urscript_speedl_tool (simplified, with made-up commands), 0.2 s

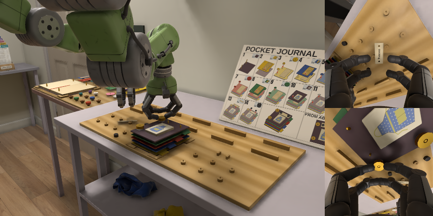R -12 317 828, -4 98 19, -98 -1 -19, 17, tips 17 -16 131, 18 17 131, -18 5 130, -18 -5 129. L -133 318 927, 4 98 -20, -3 20 98, 33, tips 19 25 131, 18 -25 131, -18 -24 131, -18 24 130. Base. Camera 1183, -1 33 94, 100 2 0

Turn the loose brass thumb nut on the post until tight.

right: speedl(in_tool([0.003, -0.021, -0.001, 0.22, 0.00, 1.11]), a=5)
right: rq_move(251)
right: set_thumb([0.000, 0.000, 0.000])
right: set_index([0.000, 0.000, 0.000])
right: set_middle([0.000, 0.000, 0.000])
right: set_ring([0.000, 0.000, 0.000])
left: speedl(in_tool([0.000, 0.000, 0.000, 0.00, 0.00, 0.00]), a=5)
left: rq_move(187)
left: set_thumb([0.000, 0.000, 0.000])
left: set_index([0.000, 0.000, 0.000])
left: set_middle([0.000, 0.000, 0.000])
left: set_ring([0.000, 0.000, 0.000])
set_base([0.000, 0.000, 0.00])
